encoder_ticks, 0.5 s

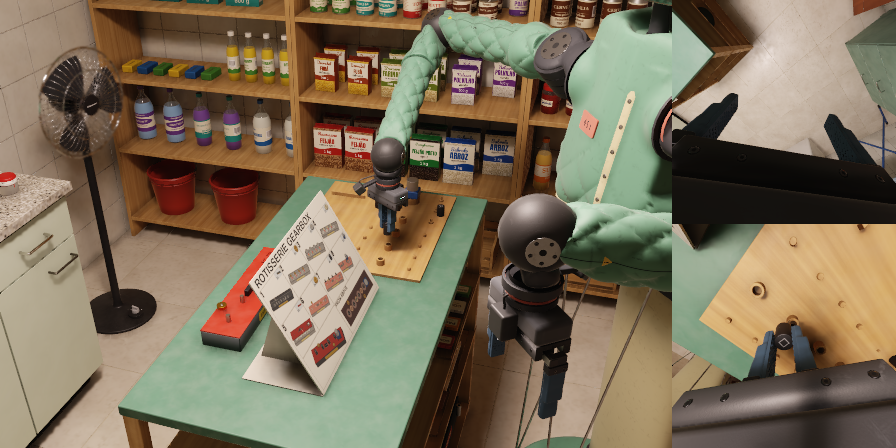R joints 48 85 -81 132 -116 68 33, 448 -439 99, 0 0 -100, 33 -94 0, 20. L joints 115 76 -105 101 98 -98 25, 695 581 486, 0 0 -100, 0 100 0, 110. Torso joints 889. Base. Camera 1138 1199 1135, -27 -82 -50, -94 33 -3
2593,3020,1122,3555,724,2825,2418,20,3362,2911,853,3203,3161,932,2337,110,889,0,0,2048

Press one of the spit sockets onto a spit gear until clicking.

2708,2975,1113,3410,830,2864,2279,0,3364,2913,854,3204,3162,930,2338,110,888,0,0,2048
